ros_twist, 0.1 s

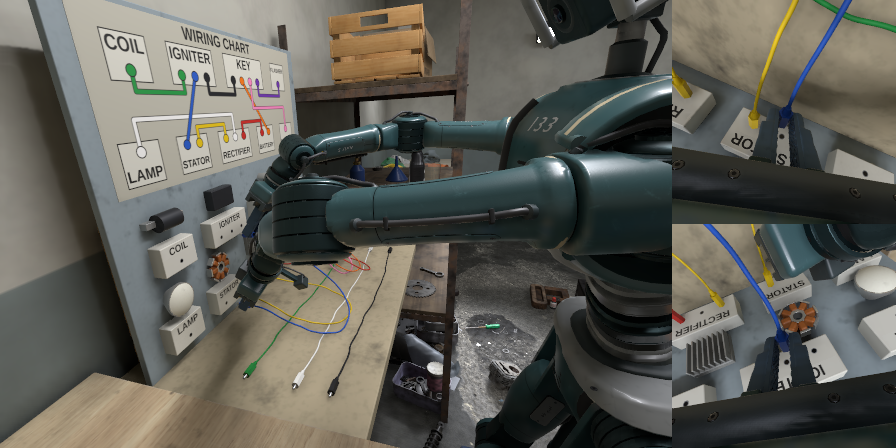R 665 -15 222, 54 22 -81, -7 97 22, 13. L 664 42 67, 58 -16 -80, -6 97 -24, 13. Base. Camera 201 580 471, 37 -87 -32, -93 -37 -6

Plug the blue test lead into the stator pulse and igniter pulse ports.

right_twist: {linear: {x: 0.019, y: 0.003, z: 0.005}, angular: {x: 0.00, y: 0.00, z: 0.00}}
right_gripper: {position: 0.000}
left_twist: {linear: {x: 0.007, y: -0.001, z: -0.003}, angular: {x: 0.00, y: 0.00, z: 0.00}}
left_gripper: {position: 0.000}
cmd_vel: {linear: {x: 0.000, y: 0.000}, angular: {z: 0.00}}
